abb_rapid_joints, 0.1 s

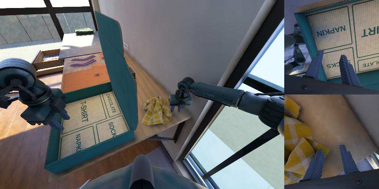R joints 73 36 -90 77 -105 73 43, 551 -207 826, 11 1 -99, 2 -100 -1, 33. L joints 66 73 -58 130 -91 100 144, 346 292 998, 5 0 -100, 100 0 5, 34. Torso joints 404. Base. Head 0 41. Camera 113 0 1340, 75 0 -66, 0 -100 0
T_ROB_R: MoveAbsJ [73.1,35.6,-90.0,77.4,-105.4,72.8,43.0], vmax, fine, tool0;
T_ROB_R: g_MoveTo 33.4;
T_ROB_L: MoveAbsJ [66.2,73.3,-57.7,129.9,-91.4,99.8,144.4], vmax, fine, tool0;
T_ROB_L: g_MoveTo 33.9;
Set_torso [404.1];
Set_base [0.0,0.0,0.0];
Set_head [0.0,41.4];

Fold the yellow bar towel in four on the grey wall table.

T_ROB_R: MoveAbsJ [72.4,34.8,-90.3,76.6,-106.0,72.0,43.3], vmax, fine, tool0;
Set_base [0.1,-0.1,0.0];
